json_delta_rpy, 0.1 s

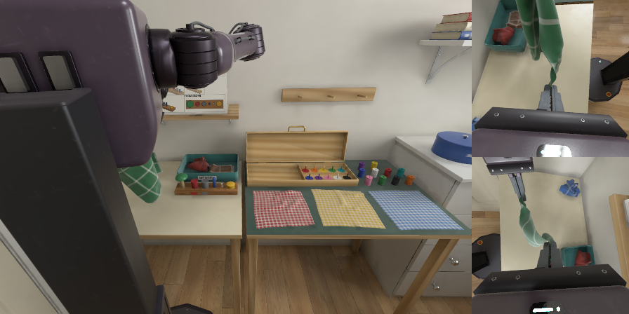R 430 -29 1166, 38 36 -85, 92 -24 31, 2. L 425 159 1035, 7 -56 -82, -97 16 -19, 2. Base. Camera -431 -201 1482, 86 -19 -48, -22 -97 -2

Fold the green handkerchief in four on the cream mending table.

{"right": {"position": {"x": -1.5, "y": 1.5, "z": -5.1}, "rotation": {"roll": -1.2, "pitch": 0.3, "yaw": -0.4}, "grip": 0.00}, "left": {"position": {"x": 2.7, "y": 7.5, "z": 3.2}, "rotation": {"roll": 2.3, "pitch": -1.5, "yaw": 0.5}, "grip": 0.00}}
